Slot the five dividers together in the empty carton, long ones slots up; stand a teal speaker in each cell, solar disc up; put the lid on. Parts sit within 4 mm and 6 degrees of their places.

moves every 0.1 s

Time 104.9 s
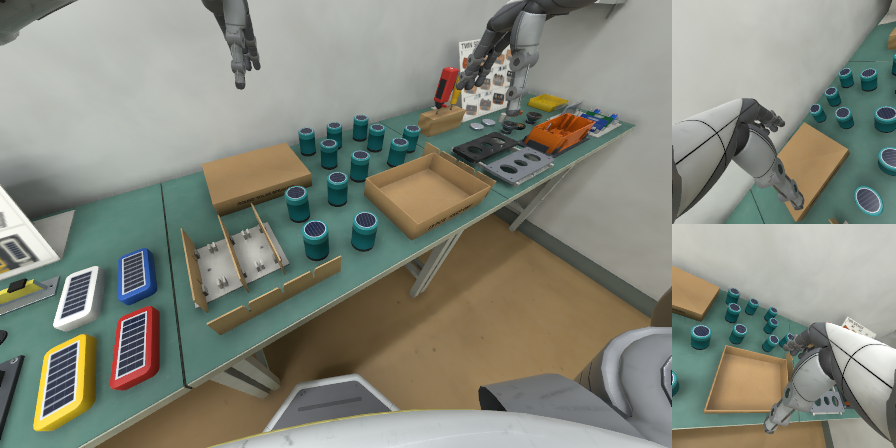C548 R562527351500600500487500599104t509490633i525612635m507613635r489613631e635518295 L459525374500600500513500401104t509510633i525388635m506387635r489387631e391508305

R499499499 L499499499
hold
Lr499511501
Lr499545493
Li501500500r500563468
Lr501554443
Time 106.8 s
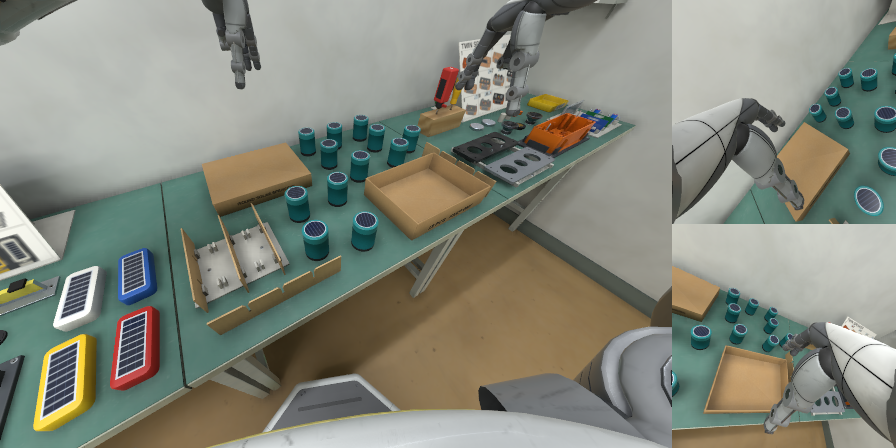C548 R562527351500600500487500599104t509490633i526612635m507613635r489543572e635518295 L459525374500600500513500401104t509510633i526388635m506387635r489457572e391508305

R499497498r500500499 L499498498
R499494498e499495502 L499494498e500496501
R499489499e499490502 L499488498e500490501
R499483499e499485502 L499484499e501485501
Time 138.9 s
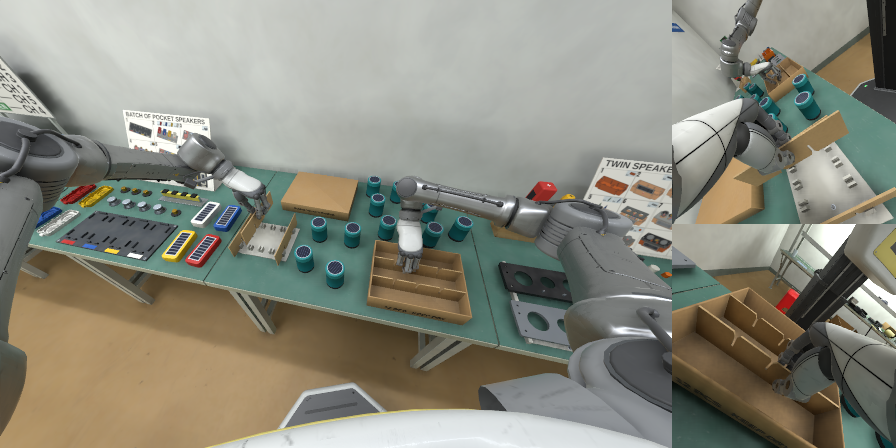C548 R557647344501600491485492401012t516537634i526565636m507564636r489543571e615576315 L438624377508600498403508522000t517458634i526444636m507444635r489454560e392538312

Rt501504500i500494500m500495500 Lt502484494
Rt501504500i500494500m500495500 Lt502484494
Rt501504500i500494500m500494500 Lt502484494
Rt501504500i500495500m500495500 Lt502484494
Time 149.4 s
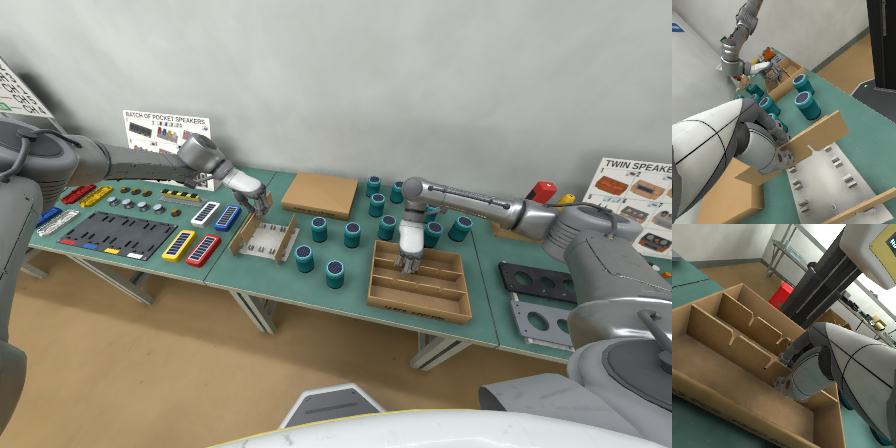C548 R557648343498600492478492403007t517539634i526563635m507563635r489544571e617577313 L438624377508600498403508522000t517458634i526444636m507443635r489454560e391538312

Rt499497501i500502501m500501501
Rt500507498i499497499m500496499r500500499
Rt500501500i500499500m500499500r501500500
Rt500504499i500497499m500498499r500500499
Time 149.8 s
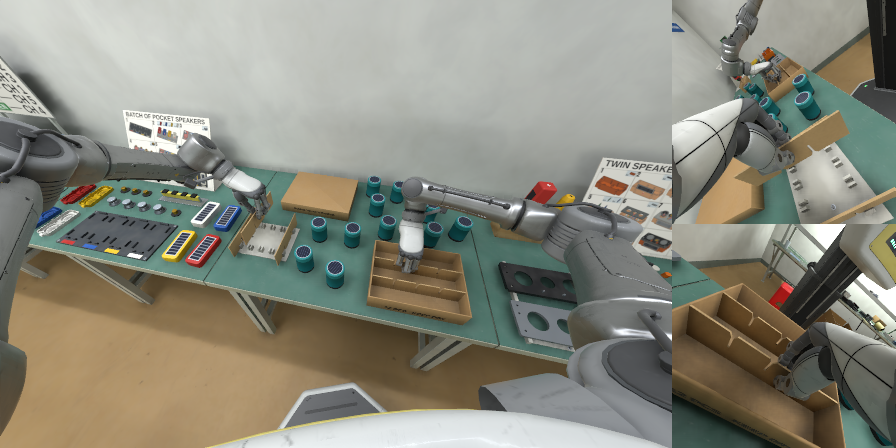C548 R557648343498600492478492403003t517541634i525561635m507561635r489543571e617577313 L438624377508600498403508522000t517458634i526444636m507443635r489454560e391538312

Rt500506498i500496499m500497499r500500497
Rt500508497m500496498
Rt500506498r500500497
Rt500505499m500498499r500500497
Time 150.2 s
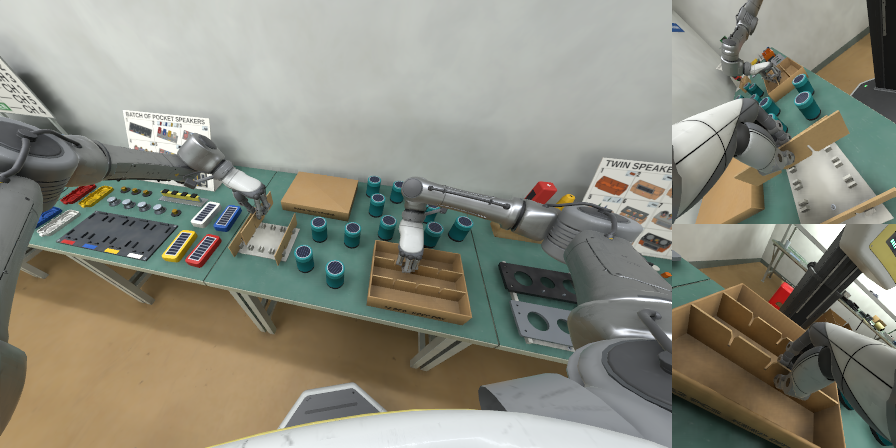C548 R557648343498600492478492403000t517543633i525559635m507559634r489543568e617577313 L438624377508600498403508522000t517458634i526444636m507443635r489454560e391538312

Rt500503499i499498499
Rt500501500i500499500m500499500r500500501
Rt500500499i500501500m500501500
Rt500499500
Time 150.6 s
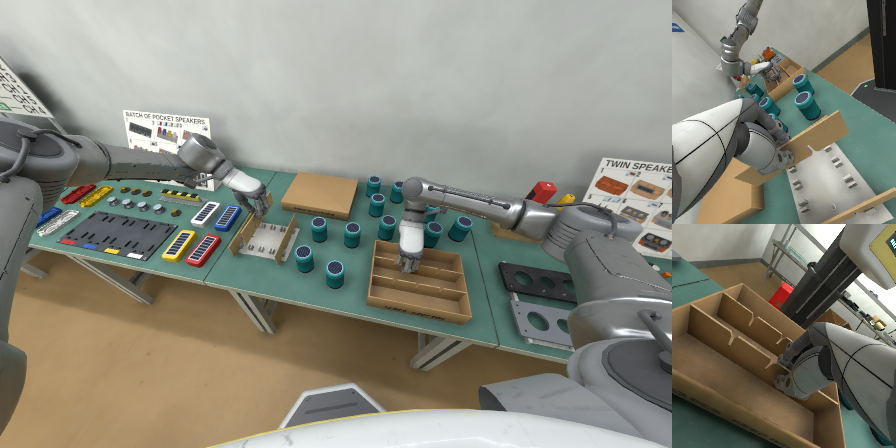C548 R557648343498600492478492403001t517542633i525560635m507560634r489543568e617577313 L438624377508600498403508522000t517458634i526444636m507443635r489454560e391538312

Ri500501500m500501500
Rt500499500i500502500m500501500
Rt500497500i500503500m500503500
Rt499493500i500507500m500508500r500500501
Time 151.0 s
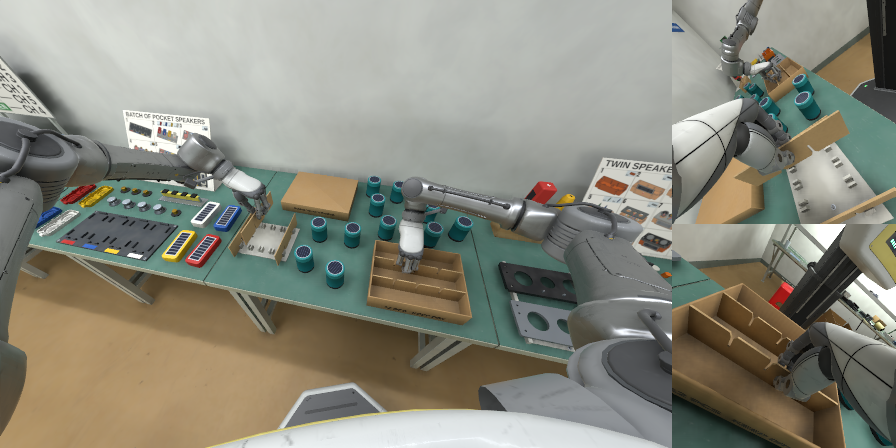C548 R557648343498600492478492403006t517540633i525563635m507562634r489543568e617577313 L438624377508600498403508522000t517458634i526444636m507443635r489454560e391538312

Rt499492501i500507501r500500502
Rt499493501m500506501r500500502
Rr500500502
Ri500501500
Rt500499500
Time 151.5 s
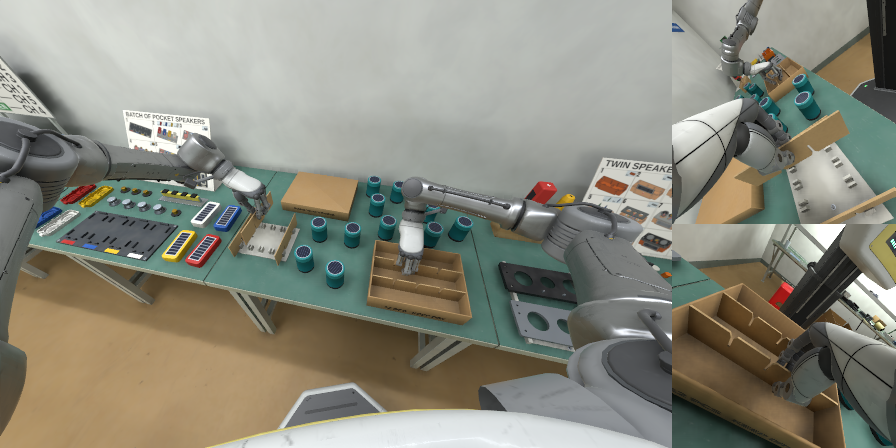C548 R557648343498600492478492403021t516532634i525569636m507570635r489543571e617577313 L438624377508600498403508522000t517458634i526444636m507443635r489454560e391538312

hold
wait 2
R500496499
R500493499
R499488499
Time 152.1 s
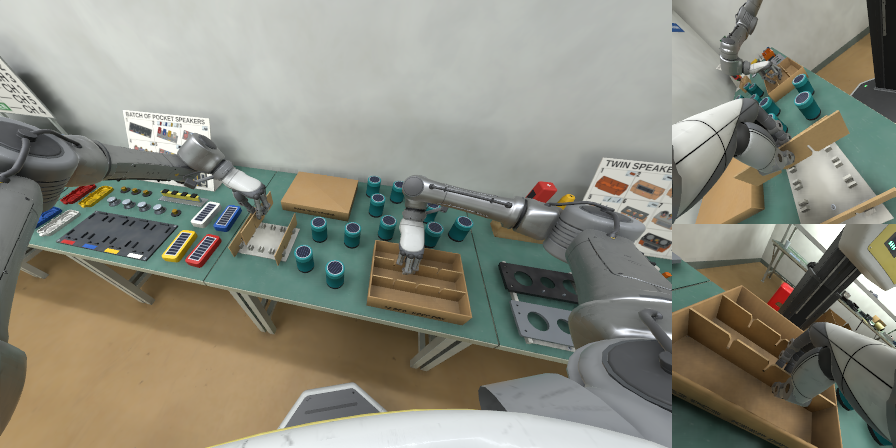C548 R557646343498600493478492403021t516532634i525569636m507570635r489543571e618576313 L438624377508600498403508522000t517458634i526444636m507443635r489454560e391538312

R499484498
R500483499
R500481500t500501500i500498500m500498500
R498473503500503500500t500502500m500499500e501485505
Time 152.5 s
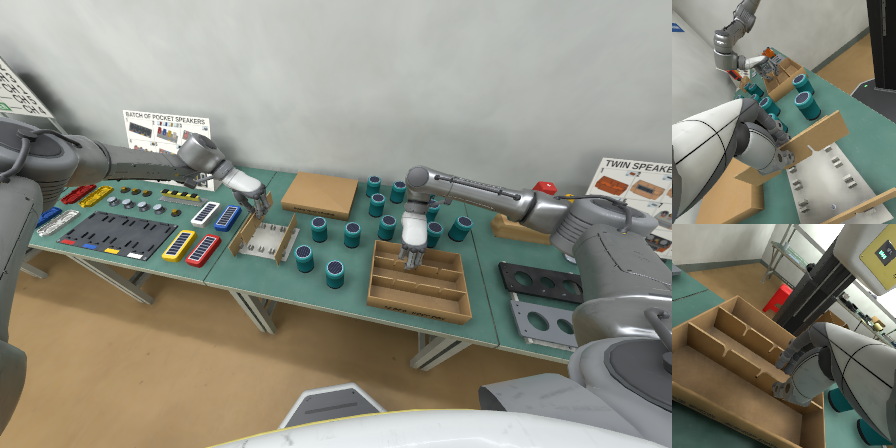C548 R556638343498600493477493403020t516532634i525568636m507569635r489543571e619572313 L438624377508600498403508522000t517458634i526444636m507443635r489454560e391538312

R495465507500507500500t500507499i500496499m500496499r500500499e500481507
R491466513500512500500t500501500i500499500m500499500r500500501
R489473518500516500500t500503499i500497499m500497499r500500499 L500498499
R488481520500518500500t500498501i500501501m500501501r500500501 L500492499
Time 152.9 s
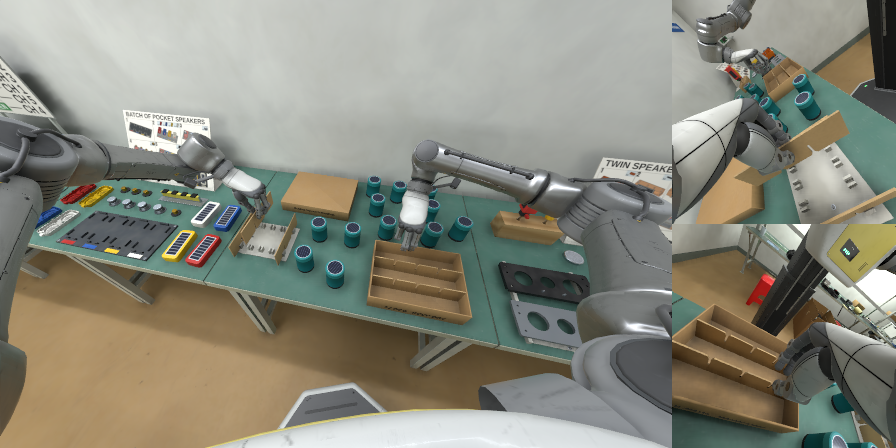C548 R553625350497600494459493409014t516536633i525565635m507566635r489543571e620565315 L438623377508600498403508522000t517458634i526444636m507443635r489454560e392538312

R488486521501519500500i500501500 L500486499
R488490521501518500500 L500484498
R488491521501518500500t500499500 L503485497
R487493521501518500500 L511489494
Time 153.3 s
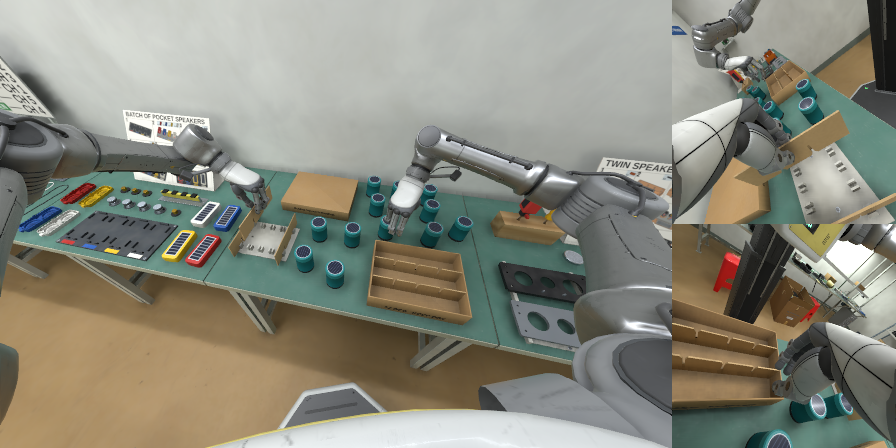C548 R547620360496600495435494424017t516534634i525567635m507567636r489543571e618564317 L439617377508600498403508522000t517458634i526444636m507443635r489454560e391533311

R488495521501518500500 L520495491
R488496520501518500500 L533497487
R488497520501519500500e494498505 L543497483
R488498521502519500500 L548497480
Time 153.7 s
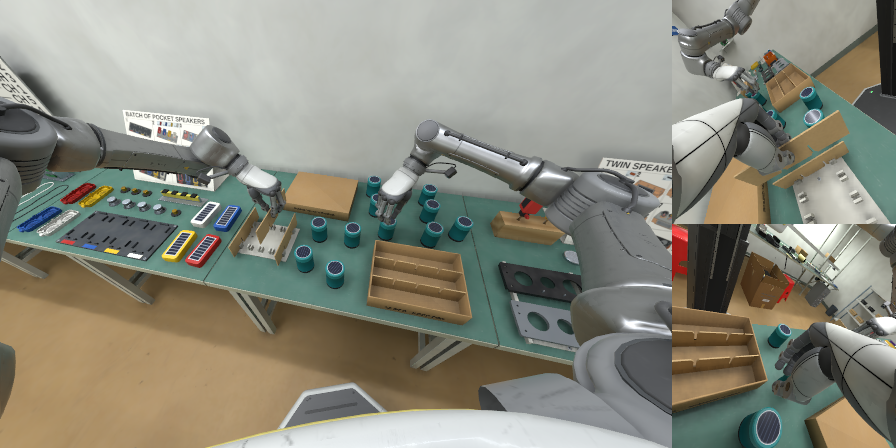C548 R542619369496600496417494445017t516534634i525567635m507567636r489543571e615564319 L454616371508600498403508522000t517458634i526444636m507443635r489454560e392529312

R488499521502518499500 L550498480
R487499520501518499500 L549499480
R487499521501519500500 L549499480
R487499521502519500500 L549499480
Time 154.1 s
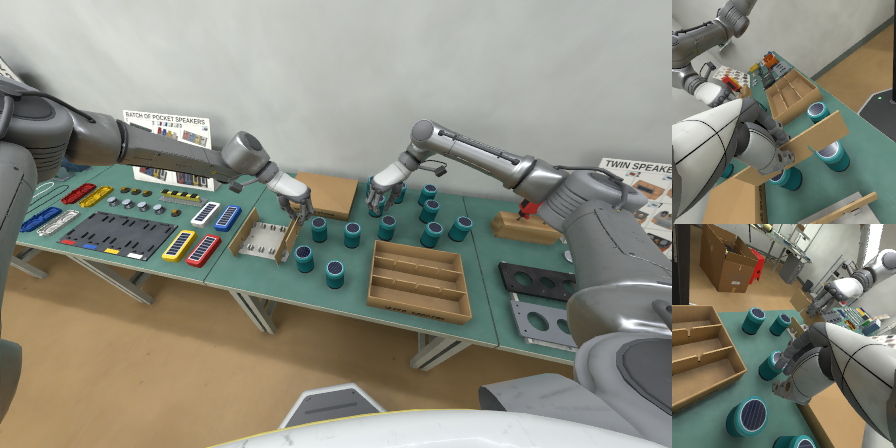C548 R536619379496600497405496471017t516534634i525567635m507567636r489543571e613564321 L476616362507600498403508522000t517458634i526444636m507443635r489454560e399526315

R488499520502518499500 L549499480
R488499520501518499500 L549498480
R487500521501519500500 L548498480
R487500521502518500500 L548499481
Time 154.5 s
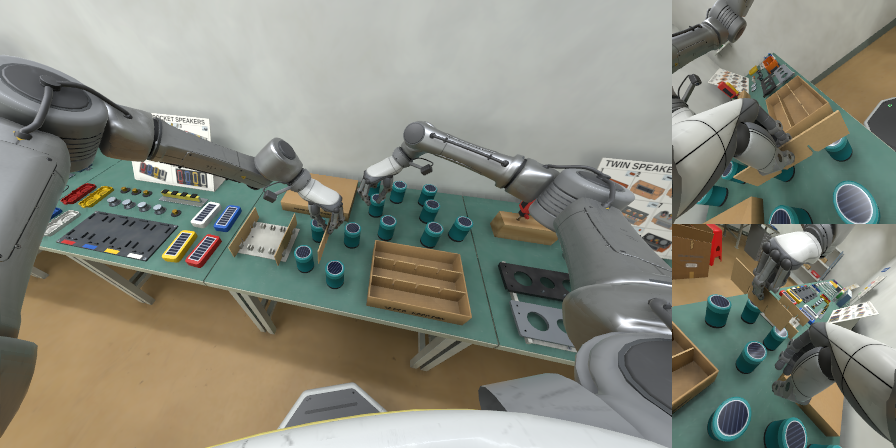C548 R531619389497600498400497498017t516534634i525567635m507567636r489543571e610564323 L498616354507600498403508522000t517458634i526444636m507443635r489454560e409525319

R487499520502518499500e490497508 L548499481
R487499520501519499500 L548499480
R487500521501519499500 L548500480
R486500521501518499500 L547501481
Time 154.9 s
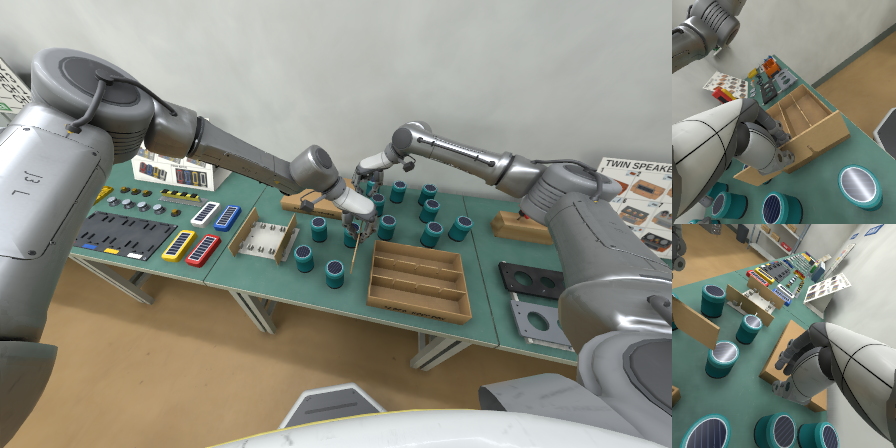C548 R525619399498600499403498526017t516534634i525567635m507567636r489543571e606563326 L519616346507600498403508522000t517458634i526444636m507443635r489454560e423524323

R486500520501518499500 L546504481
R487500520502518499500 L544508482
R487499521502519499500 L542512483
R487500521501519499500 L536518485501499499500
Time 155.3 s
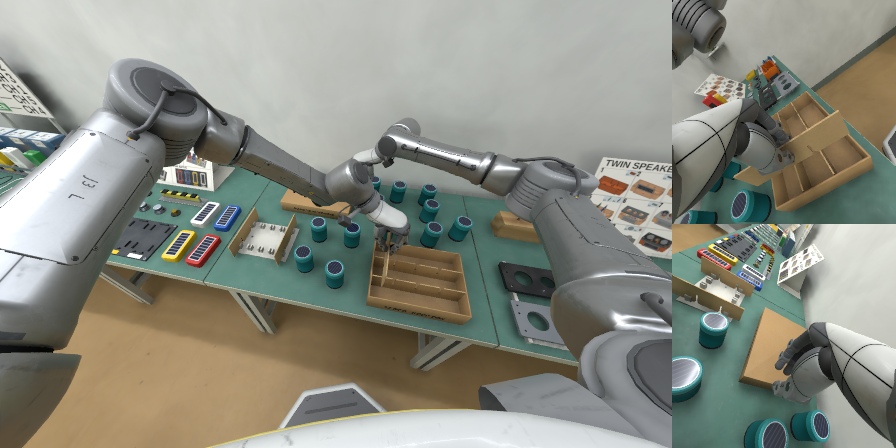C548 R520619409499600500414499552017t516534634i525567635m507567636r489543571e600563329 L539621339507600498403508522000t517458634i526444636m507443635r489454560e439527325

R486501520501518499500 L529523488
R486502519501517499500 L517522492
R488502518501516499500 L506517496
R491502513501512499500 L500508498
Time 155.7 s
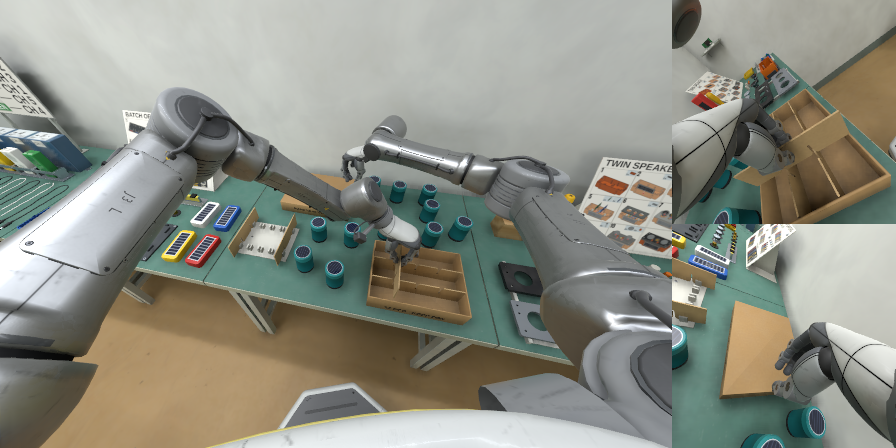C548 R515620417499600499429500571017t516534634i525567635m507567636r489543571e591565332 L545630336508600498403508521000t517458634i526444636m507443635r489454560e447535325

R494503506501507499500
R497501502
R499500499501501500500
hold
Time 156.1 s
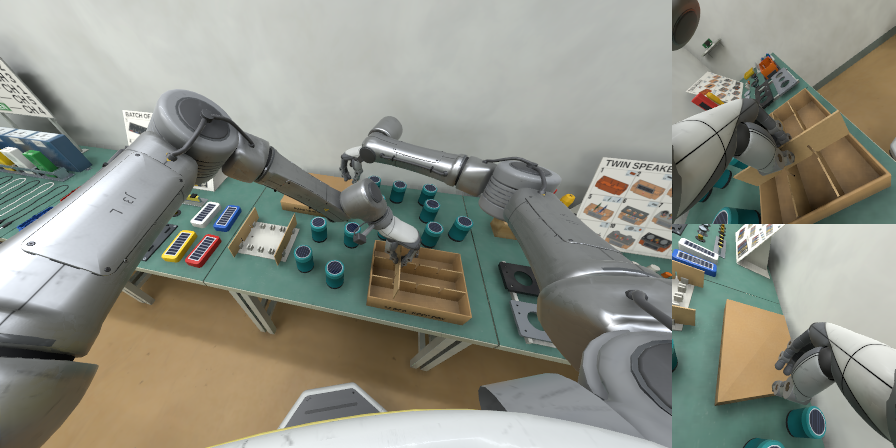C548 R514621419500600500433500574017t516534634i525567635m507567636r489543571e589566333 L545630336508600498403508521000t517458634i526444636m507443635r489454560e447535326

hold
hold
hold
R498499498
hold
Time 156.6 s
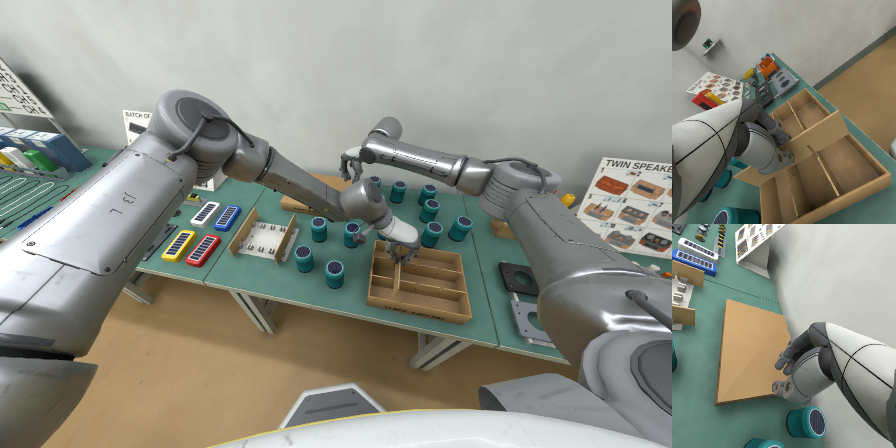C548 R514621419500600500433500574017t516534634i525567635m507567636r489543571e589566333 L545630336508600498403508521000t517458634i526444636m507443635r489454560e447535326

hold
hold
L499501500502499497500
L498503501504497495500
L497504500504498496500
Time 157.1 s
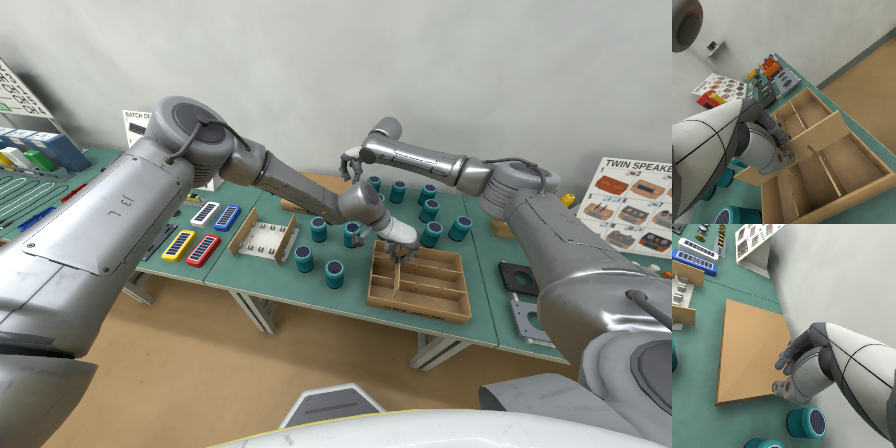C548 R514621419500600500433500574017t516534634i525567635m507567636r489543571e589566333 L545631337512599502403511519000t517458634i526444636m507443635r489454560e444538326

L498505497503499498500
L499503496
L499502496
L499501496
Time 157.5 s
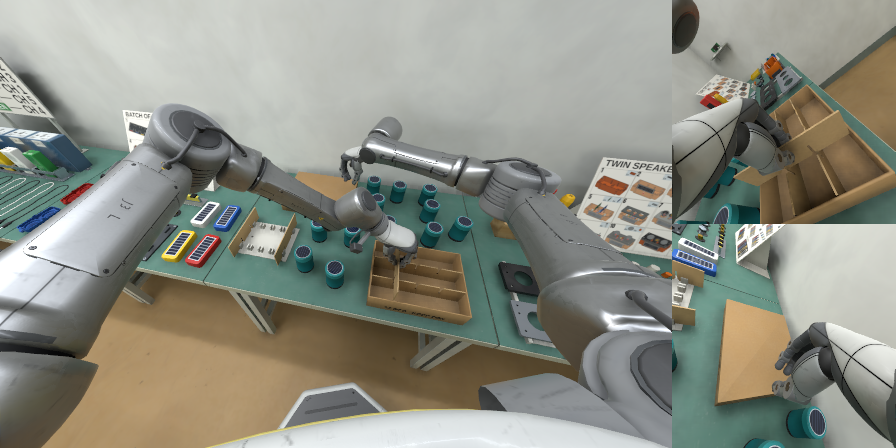C548 R514621419500600500433500574017t516534634i525567635m507567636r489543571e589566333 L545633336513599504403512519000t517458634i526444636m507443635r489454560e443540326

L499502496
L499504497
L499506498
L499507500498500500500
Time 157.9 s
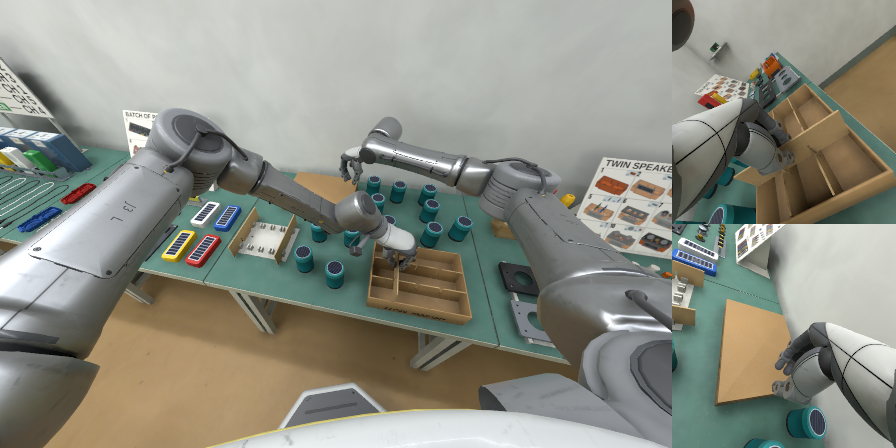C548 R514621419500600500433500574017t516534634i525567635m507567636r489543571e589566333 L545635336513599504403512519000t517458634i526444636m507443635r489454560e443542326

L500508501496500501500
L500510501496500501500
L500511500497500500500
L499513500
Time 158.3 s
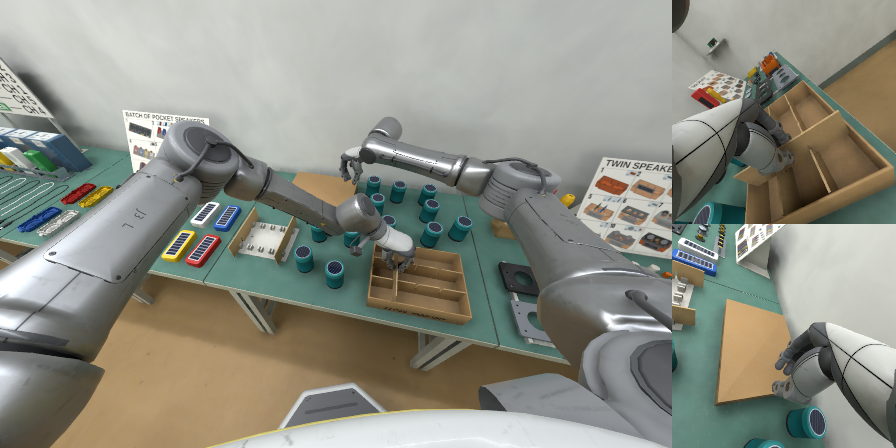C548 R514621419500600500433500574017t516534634i525567635m507567636r489543571e589566333 L545639336513599498402513518000t517458634i526444636m507443635r489454560e444546326

L499514499500500500500
L499513499
L499512499
L499509499
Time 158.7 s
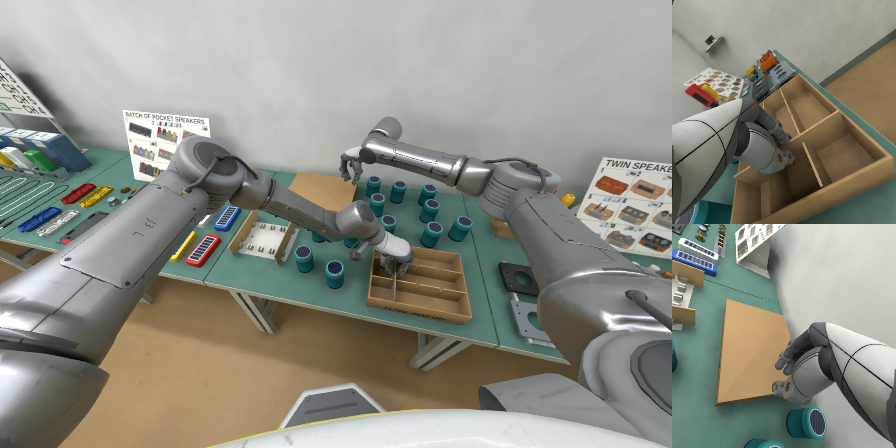C548 R514621419500600500433500574017t516534634i525567635m507567636r489543571e589566333 L545646336512599498402513518000t517458634i526444636m507443635r489454560e445552325

L499506499t503487496i498506498m499506497
L499503499t501496499i499502499m500502499
L499501499t500501500i500499500m500499500
L499501499
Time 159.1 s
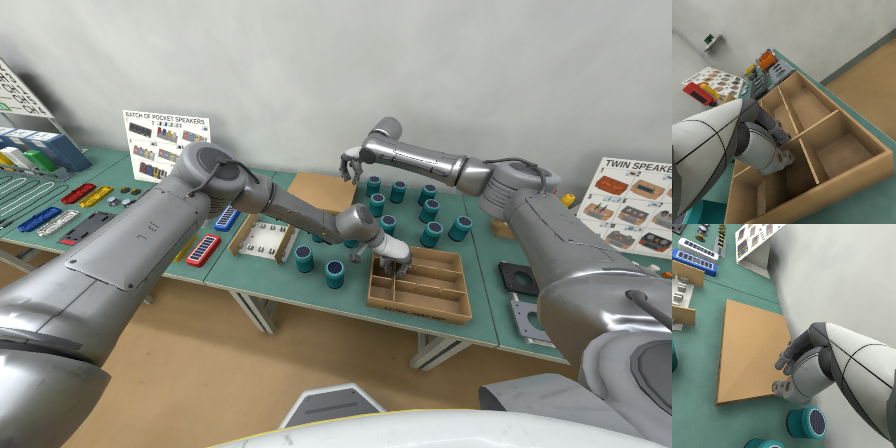C548 R514621419500600500433500574017t516534634i525567635m507567636r489543571e589566333 L545648337513599498402513518000t517459634i526443636m508443636r489454560e445554325

L499500499t500501500i500499500m500499500
L499493499t500501500m500499500
L499484499t500503500i500497500m500497500
L500472498t499507500i500492500m500492500r500501503
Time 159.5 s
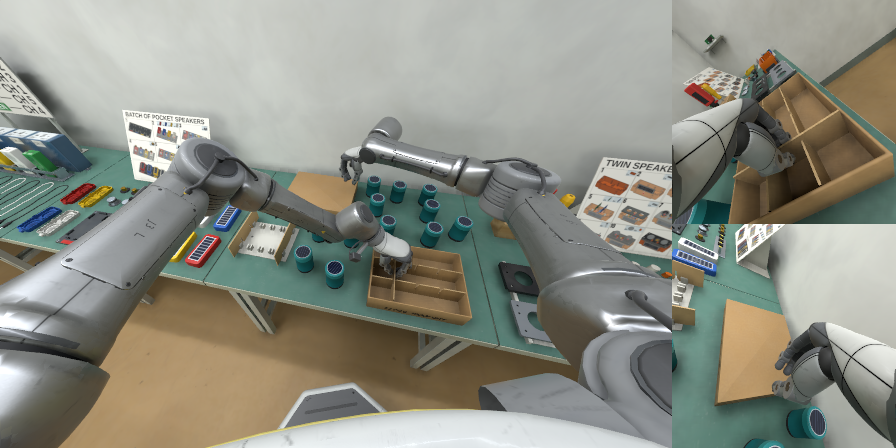C548 R514621419500600500433500574017t516534634i525567635m507567636r489543571e589566333 L545645336513599498402513518003t517461634i526442636m508441636r489454560e444551325

L498464499t499507500i500491500m500492500r500502506
L489466502t499504500m499494500r500502508
L477474507t500501500r500502507
L463482511t500499500r500501505
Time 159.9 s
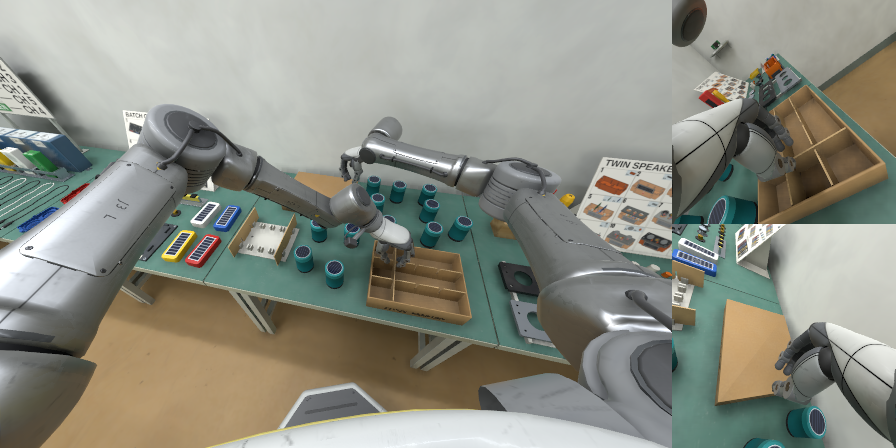C548 R514621419500600500433500574017t516534634i525567635m507567636r489543571e589566333 L540631338512599499402512518018t516467634i526433636m507433636r489456568e439539326

L453488515499501501500
L449493517
L449495517
L449498516500501501500
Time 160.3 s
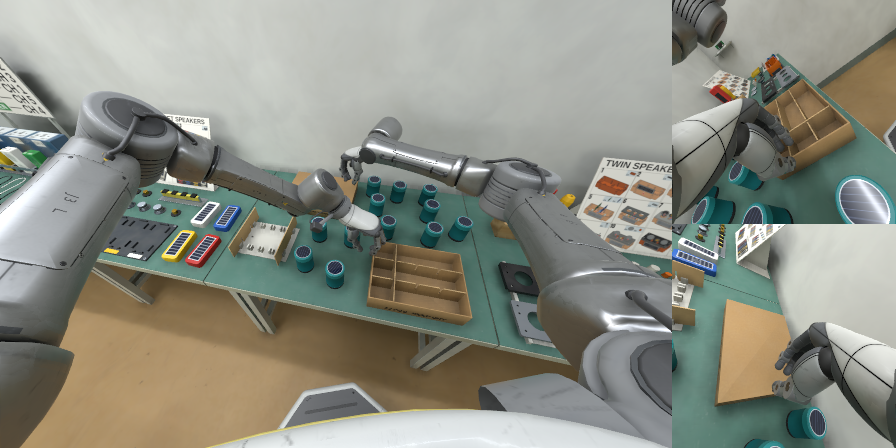C548 R514621419500600500433500574017t516534634i525567635m507567636r489543571e589566333 L520628345512599498402512519017t516466634i526433636m507433636r489457571e422535324

L448499517
L448500517r500500501
L447500517
L448499517500500501500
